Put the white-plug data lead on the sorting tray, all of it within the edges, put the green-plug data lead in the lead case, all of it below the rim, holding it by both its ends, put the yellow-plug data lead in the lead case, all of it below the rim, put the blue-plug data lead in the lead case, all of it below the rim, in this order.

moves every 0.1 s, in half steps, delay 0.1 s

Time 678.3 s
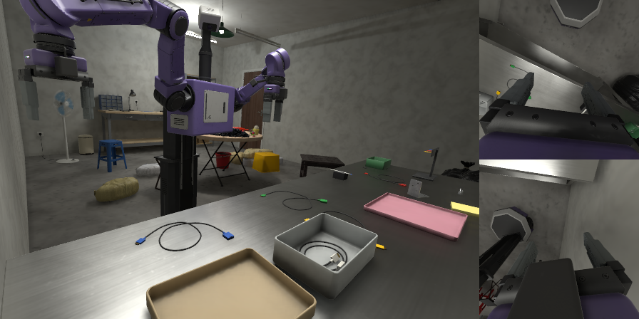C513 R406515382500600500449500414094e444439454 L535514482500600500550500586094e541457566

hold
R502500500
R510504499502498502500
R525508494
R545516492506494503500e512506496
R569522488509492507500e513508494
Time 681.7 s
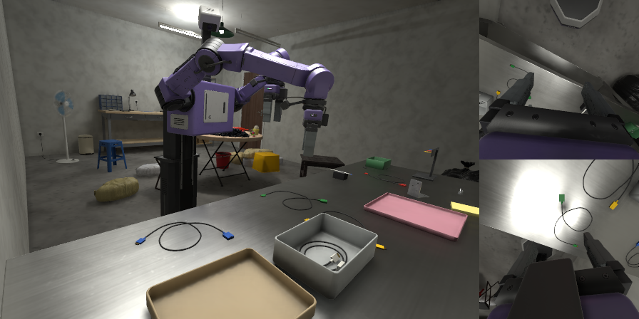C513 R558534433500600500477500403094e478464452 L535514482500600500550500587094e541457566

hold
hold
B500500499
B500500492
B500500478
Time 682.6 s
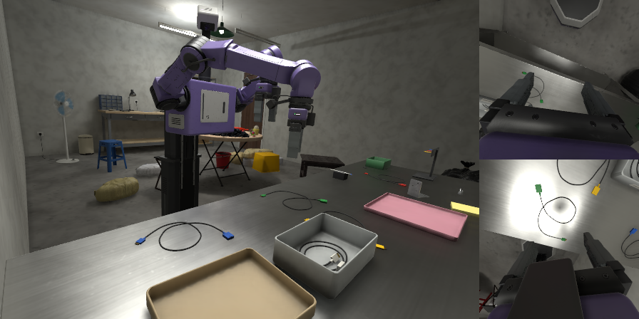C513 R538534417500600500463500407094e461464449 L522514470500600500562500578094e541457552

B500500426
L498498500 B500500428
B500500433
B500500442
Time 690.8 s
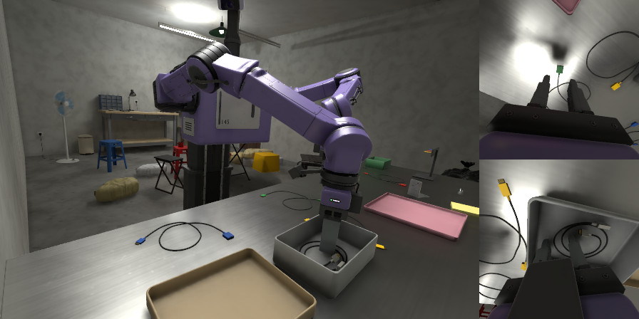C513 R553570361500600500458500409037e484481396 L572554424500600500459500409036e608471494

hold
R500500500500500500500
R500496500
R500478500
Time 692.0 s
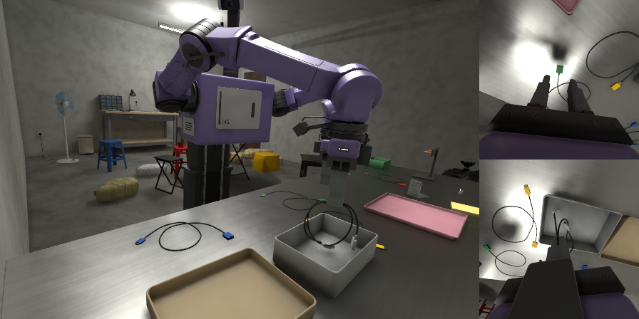C513 R552538360500600499460500408003e479466398 L572554424500600500459500409036e608471494

R437410440500452500500
R414448417500436500500
R402482403498426500500
R397504397498422500500e431528457
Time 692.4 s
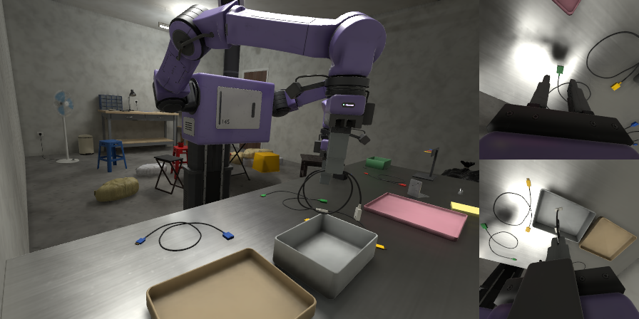C513 R541527349501600499488499401003e470463395 L572554424500600500459500409036e608471494

R395514398496420501500
R395516398496418501500
R395516396496418501500
R395516398496420503500
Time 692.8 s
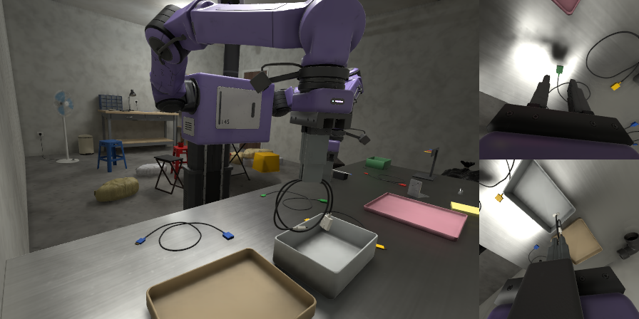C513 R528528335502600498526498403003e461469388 L572554424500600500459500409036e608471494

R399516401496422503500
R413514415496434503500
R432510435496446501500
R456506458498466500500
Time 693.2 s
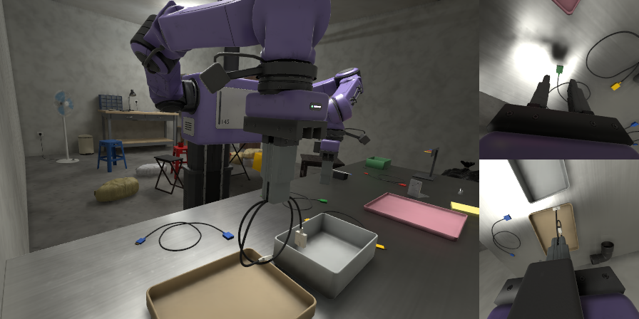C513 R512531319502600498564497423003e457475385 L572554424500600500459500409036e608471494

hold
hold
R498500498
hold
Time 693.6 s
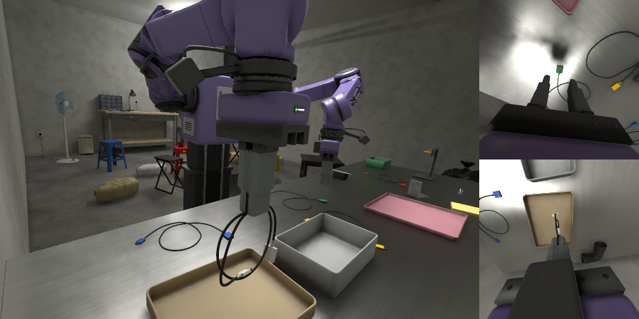C513 R509531316502600497570497428003e457476385 L572554424500600500459500409036e608471494

hold
hold
hold
hold
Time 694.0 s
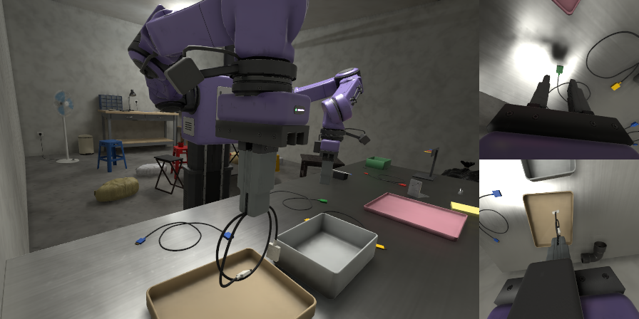C513 R508532316502600497570497428003e457476385 L572554424500600500459500409036e608471494

hold
hold
R502522500
R502548502
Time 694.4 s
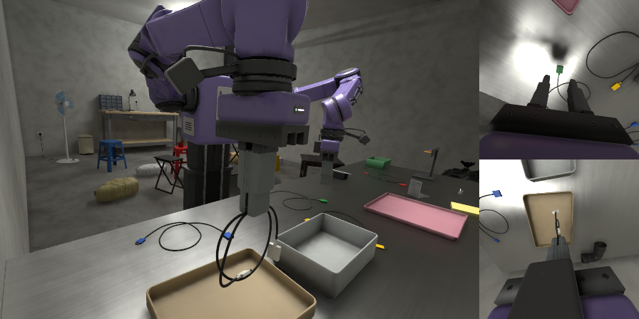C513 R509532316502600497570497428003e457476385 L572554424500600500459500409036e608471494

R495574511e474522489
R487588520
R472588532
R464582543
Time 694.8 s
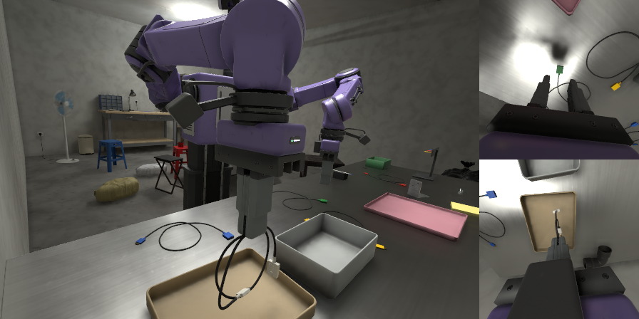C513 R507544318501600497570497428003e452479383 L572554424500600500459500409036e608471494

R459576550500498500500
R459574550
R467576541
R474578528 L500500500
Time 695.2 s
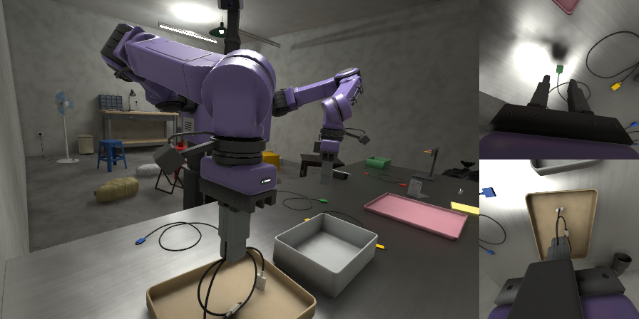C513 R502555325502600497570497429003e441479383 L572554424500600500459500409036e608471494

R482576519
R488570512500500500513e491528495
R493550509e494522497
R497528505e495518497
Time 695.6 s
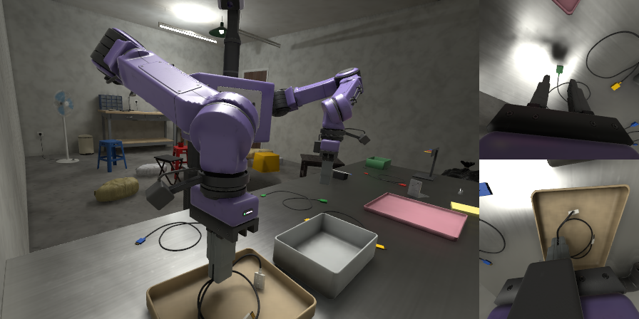C513 R499566328501600497570497429016e439483382 L572554424500600500459500409036e608471494

Re498508498
hold
hold
hold
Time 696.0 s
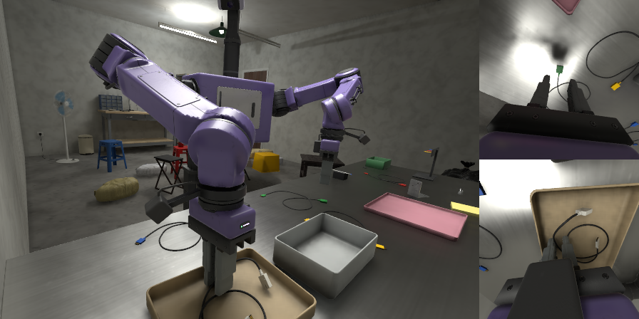C513 R498569328502600497570497429016e439484382 L572554424500600500459500409036e608471494

hold
hold
hold
hold
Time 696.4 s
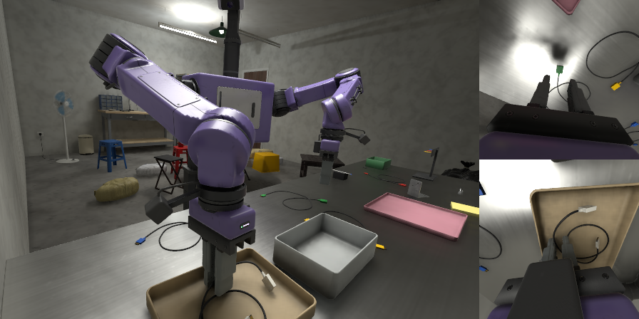C513 R498569328502600497570497429016e439484382 L572554424500600500459500409036e608471494

R500496500
R500480500
R501456504 L500498500
R505428522
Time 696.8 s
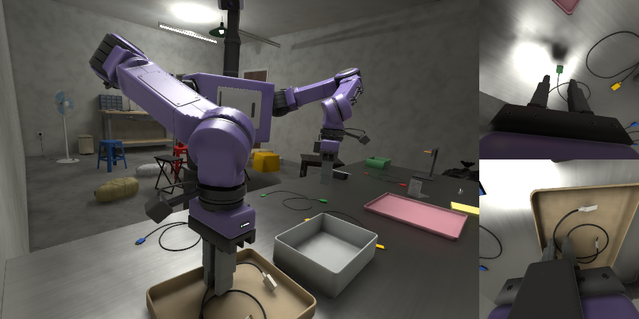C513 R498567328502600497570497429016e438483382 L572554424500600500459500409036e608471494

R513412547500500500503
R522426582
R532452613e468456517
R537478632502500502500
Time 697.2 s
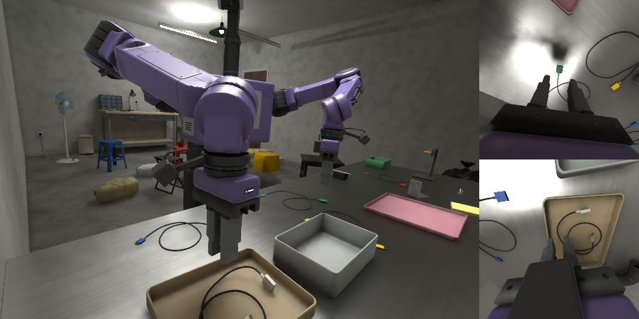C513 R500556336502600496570496429019e434474385 L572554424500600500459500409036e608471494

R540492642502498502503
R539498646
R539500648504498501500
R541500648e514470510
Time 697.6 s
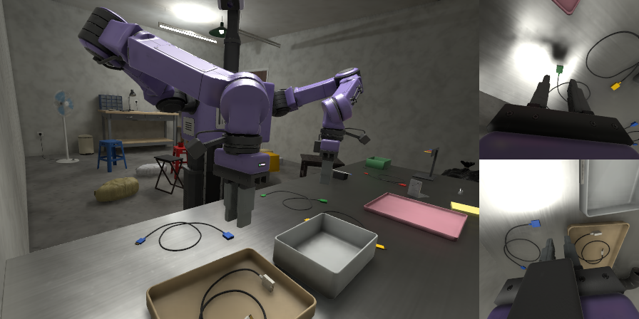C513 R506554357501600497571497429022e432469387 L572554424500600500459500409036e608471494

R541502648504500501504e523470509
R541502648e534470509
R539500648e542466510
R539500650e552466513
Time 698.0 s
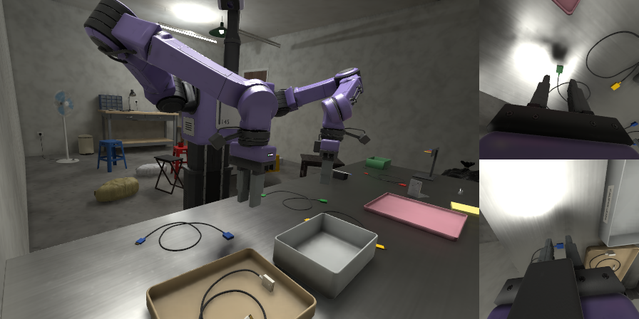C513 R513554382501600498571498429026e437464388 L572554424500600500459500409036e608471494

R541500650502498500504
R541502648
R541502648504498499500
R539502646e584470527
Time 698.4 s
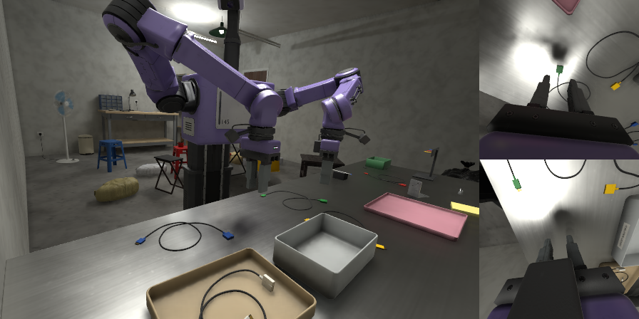C513 R519554402501600498571498430030e447458391 L572554424500600500459500409036e608471494

R538500640e587474530
R531500621e577480528
R525500595502500502503
R515500563
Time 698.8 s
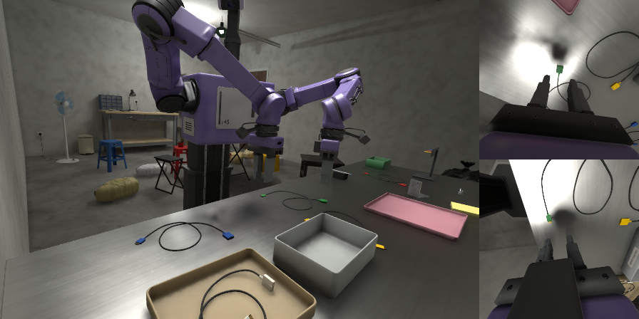C513 R524554425500600499571499430033e459454396 L572554424500600500459500409036e608471494

hold
hold
R501500504
hold
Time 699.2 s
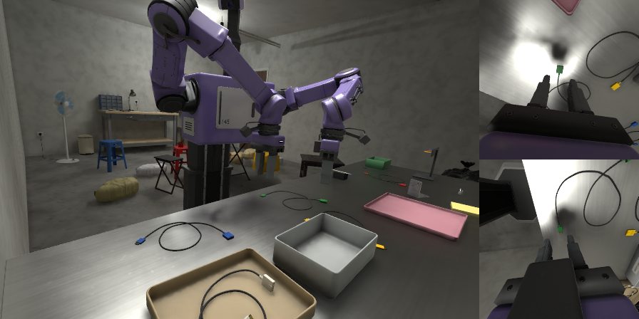C513 R525554429500600500571500430033e462454397 L572554424500600500459500409036e608471494

hold
hold
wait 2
R502522498500498500500 L500522500
R501544496 L498544500
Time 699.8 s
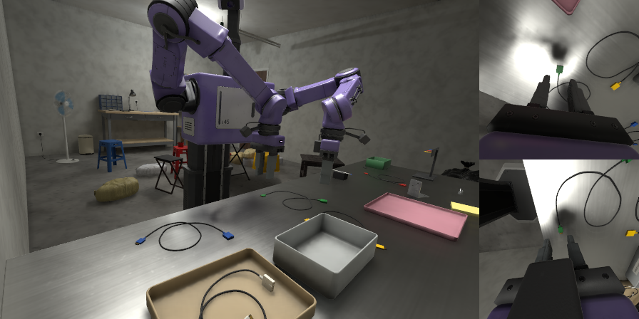C513 R525555429500600500571500430033e463454397 L572555424500600500459500409036e608471494

R501568496 L500568498
R501578494500498500500e533540487 L500578498
R501574496 L500576498
R500562498 L498564500
